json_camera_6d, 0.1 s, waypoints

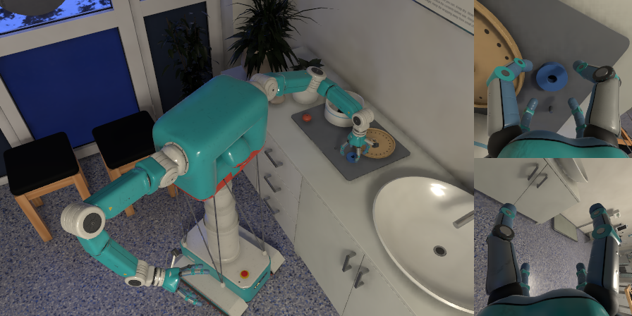R -127 427 1414, 94 25 25, 4 63 -77, 126, tips 0 -73 123, 72 0 123, 0 72 123, -72 0 123. L 534 -24 1912, 2 68 73, 4 73 -68, 81, tips 0 47 123, 47 0 123, 0 -47 123, -47 0 123. Base. Camera 1442, -3 -69 -73
{"right": {"position": [-0.127, 0.427, 1.414], "rotation": [0.350, -0.732, -0.584, 0.042, 0.635, -0.771], "gripper": 0.126, "thumb": [0.000, -0.073, 0.123], "index": [0.072, 0.000, 0.123], "middle": [0.000, 0.072, 0.123], "ring": [-0.072, 0.000, 0.123]}, "left": {"position": [0.534, -0.024, 1.912], "rotation": [0.999, -0.045, 0.011, 0.040, 0.728, -0.684], "gripper": 0.081, "thumb": [0.000, 0.047, 0.123], "index": [0.047, 0.000, 0.123], "middle": [0.000, -0.047, 0.123], "ring": [-0.047, 0.000, 0.123]}, "base": [0.000, 0.000, 0.000]}

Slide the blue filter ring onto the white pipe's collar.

{"right": {"position": [-0.127, 0.427, 1.415], "rotation": [0.350, -0.732, -0.584, 0.039, 0.634, -0.772], "gripper": 0.126, "thumb": [0.000, -0.073, 0.123], "index": [0.072, 0.000, 0.123], "middle": [0.000, 0.072, 0.123], "ring": [-0.072, 0.000, 0.123]}, "left": {"position": [0.535, -0.017, 1.923], "rotation": [0.999, -0.052, 0.011, 0.046, 0.728, -0.684], "gripper": 0.072, "thumb": [0.000, 0.043, 0.123], "index": [0.043, 0.000, 0.123], "middle": [0.000, -0.043, 0.123], "ring": [-0.042, 0.000, 0.123]}, "base": [0.000, 0.000, 0.001]}
